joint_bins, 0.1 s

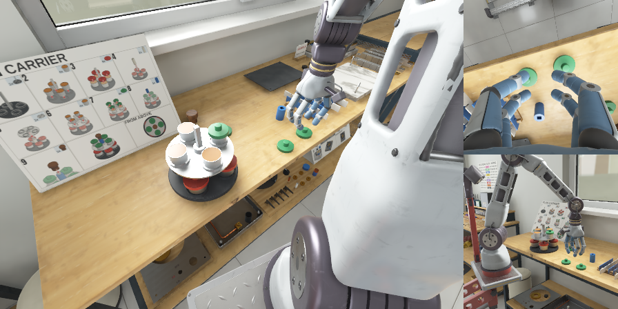R joints 33 13 122 0 44 -123, 662 -233 83, 0 0 -100, -1 100 0, 35, tips 19 -26 147, 18 25 146, -18 26 146, -18 -26 147. Torso joints 352. Base. Camera 304 159 462, 62 -26 -74, -39 -92 0

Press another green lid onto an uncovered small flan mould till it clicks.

131 133 127 127 124 131 70 128 128 128 128 128 128 128 128 128 128 128 128 128 128 128 128
